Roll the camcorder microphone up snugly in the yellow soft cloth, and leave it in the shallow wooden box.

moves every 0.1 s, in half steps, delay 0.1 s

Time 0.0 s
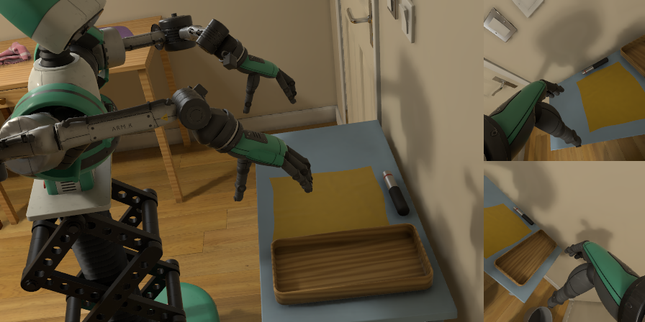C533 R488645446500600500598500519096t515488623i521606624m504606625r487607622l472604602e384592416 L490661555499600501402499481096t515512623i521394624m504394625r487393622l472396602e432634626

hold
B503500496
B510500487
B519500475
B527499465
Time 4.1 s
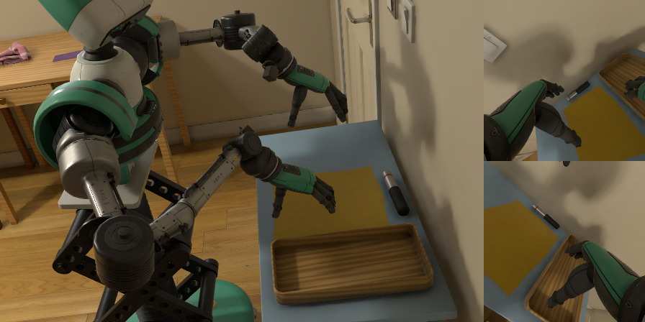C533 R501693489500600500599500513096t515488623i521606624m504606625r487607622l472604602e428644415 L517661528499600501400499504096t515512623i521394624m504394625r488393622l472396602e476634611

R500498498502498500500t500511501i500489501m500488500r500488500l500491504 L524528499501498494500t500489501i500511501m500512500r500512500l500509504
R500498498t500511501i500488501m500488500r500488500 L536542499499496490500t500488501i500512501m500512500r500512500l500507504
Rt500512500i500488500m500488500r500488500l500496502 L544550500499496490500t500487500i500512500m500512500r500512500l500504502
Rt500506500i500498500m500498500r500494500l501495503 L548554501499496490500t500488500i500511500m500512500r500512500l501506503
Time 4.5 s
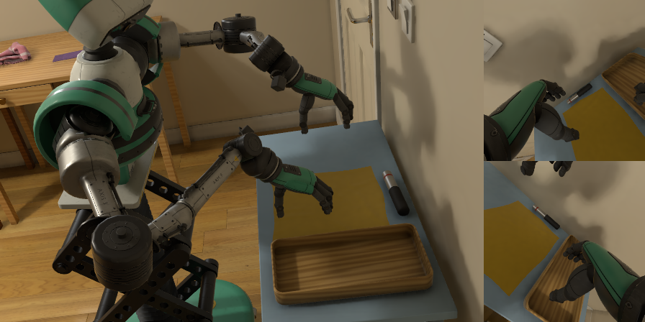C533 R501693488500600501599500514071t515503624i521589626m504591625r488590622l472596606e428644414 L525670528505600501400505501070t515496624i521411626m504410625r488410622l472404607e475637611

Rt500510500i500496500m500498500r500495500l501493503 L548556501500498488500t500488500i500510500m500512500r500512500l501511503
Rt500502500i500499500m500498500r500498500l500492502 L547554498500498488500t500497500i500501500m500501500r500505500l500510502
Rt500503500i500496500m500495500r500496500l500495501 L547554498500496488500t500486499i500506500m500503500r500504500l500509501e499518492
Ri500496500m500495500 L547554498500496488500t500497500i500504500m500505500r500503500l500503500e499516490
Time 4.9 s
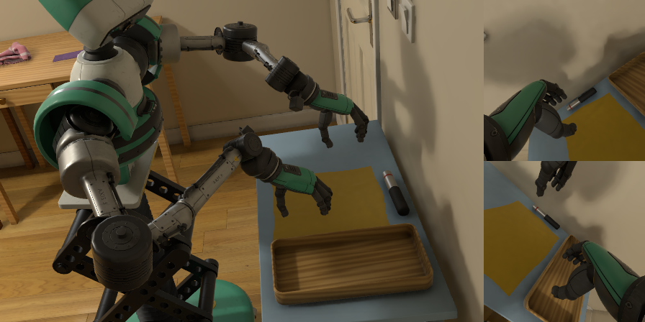C533 R501693488500600501599500514065t515508624i521588626m504589625r488587622l472587609e428644414 L534680528512599501401512499055t515486624i521417626m504416625r488418622l472416609e475642609

Rt500505500i500498500m500499500 L548554501500496488500t500498500i500505500m500505500r500503500l500503500e498520488
Rt501519498i500492499m500496499 L548554501498496488500t500495499i500504499e496522483
Rt500503500i500499500m500499500 L547554498498496488500t500501500i500501500m500501500e496522481
Rt500494500m500499500 L544554500500498488500e499522480
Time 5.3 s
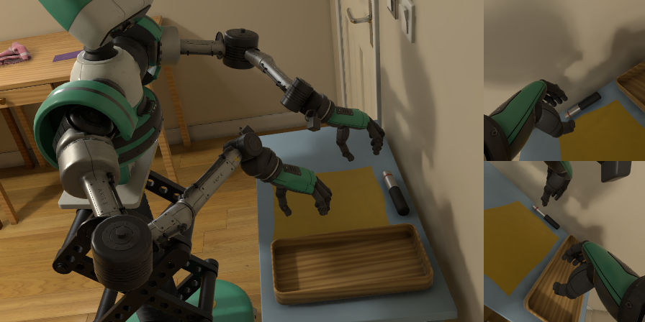C533 R501693488500600501599500514048t516520624i521581625m504584625r488585622l472587609e428644414 L544691528519598501402520496044t515481624i521423625m504421625r488421622l473419609e475646606

L543552498499498490500e499522478
L538548499e499518478
L533542498
L528538500
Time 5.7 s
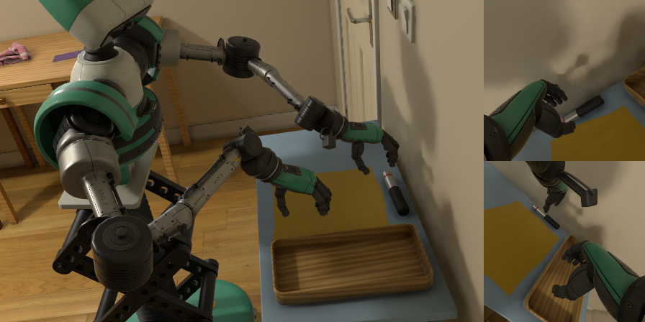C533 R501693488500600501599500514060t515510624i521584626m504585625r488585622l472587609e428644414 L552701528523597501403523495047t515484624i521422626m504422625r488421622l472419609e474649601

L526532500500500498500
L516520502
L506508501
L500500500
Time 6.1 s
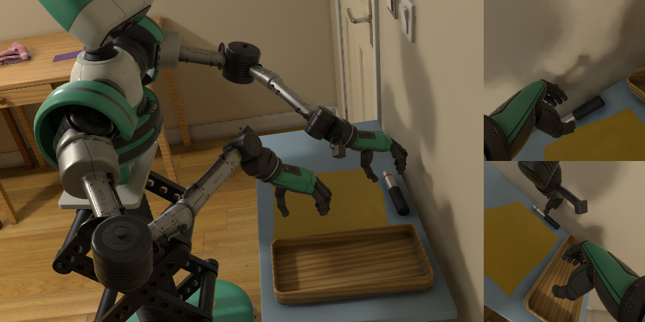C533 R501693488500600501599500514060t515510624i521584626m504585625r488585622l472587609e428644414 L556706528524597501403524495047t515484624i521422626m504422625r488421622l472419609e474651598

hold
hold
hold
hold
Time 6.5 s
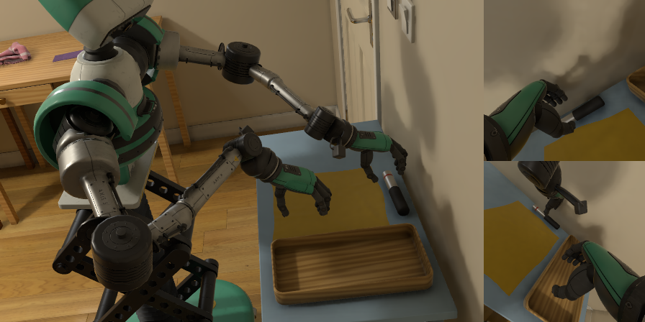C533 R501693488500600501599500514060t515510624i521584626m504585625r488585622l472587609e428644414 L556706528524597501403524495047t515484624i521422626m504422625r488421622l472419609e474651598

L500498500
hold
hold
L513518496501498496500
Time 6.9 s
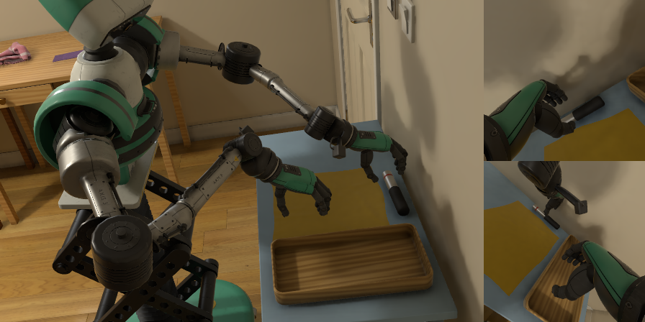C533 R501693488500600501599500514060t515510624i521584626m504585625r488585622l472587609e428644414 L556706528524597501403524495047t515484624i521422626m504422625r488421622l472419609e474651598

L523536491499498492500
L519532493
L508516497501498496500
L504520499501498496500
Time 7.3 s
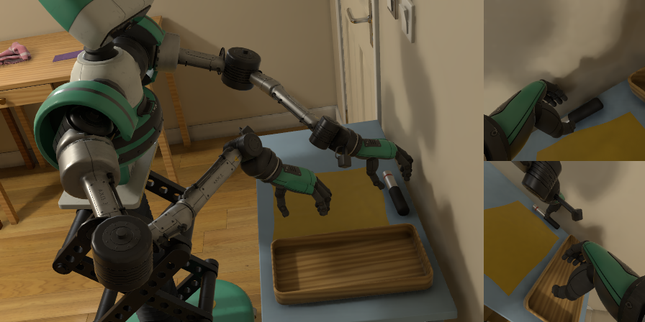C533 R501693488500600501599500514060t515510624i521584626m504585625r488585622l472587609e428644414 L560711526528596502404528494047t515484624i521422626m504422625r488421622l472419609e474654593

L505536497
L504546499500500498500
L502542498e495512481
L500526500
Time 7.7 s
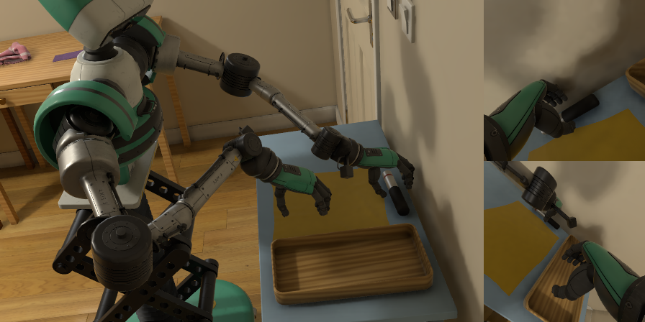C533 R501693488500600501599500514060t515510624i521584626m504585625r488585622l472587609e428644414 L560719526529596502404529493047t515484624i521422626m504422625r488421622l472419609e472657590

L500508500
hold
Lt500498500i500503500m500503500r500503500l500502500
Lt500492500i500509500m500509500r500509500l500507500
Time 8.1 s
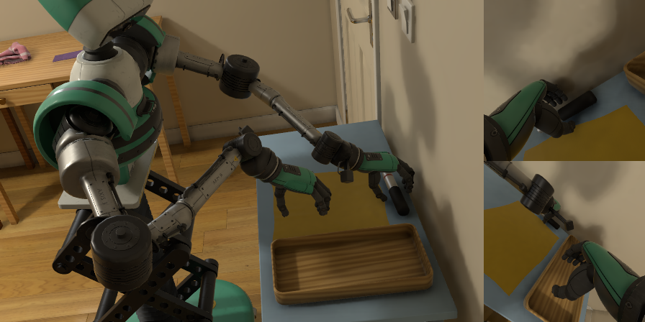C533 R501693488500600501599500514060t515510624i521584626m504585625r488585622l472587609e428644414 L560720526529596502405529493046t515483624i521423626m504423625r488422622l472420609e472657589

Lt500489500i500512500m500512500r500512500l500511500
Lt500490500i500506500m500505500r500505500l500510500
Lt500497500i500505500m500505500r500505500l500504500
Li500503499m500502499r500506500l500505500
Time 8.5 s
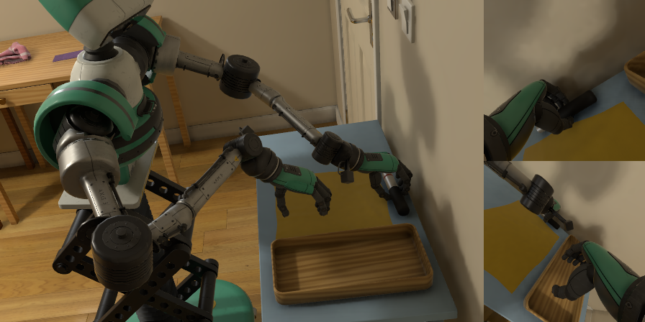C533 R501693488500600501599500514060t515510624i521584626m504585625r488585622l472587609e428644414 L560721526529596502405529493028t515474625i521432626m504432626r488432622l472431609e472657589

Lt501494498i500506498m500503499r500507500l500506500
Lt501487496i500508497m500504498
L500496500t501485496i500508498r500503499
L500484500i500509498m500504499r500503499
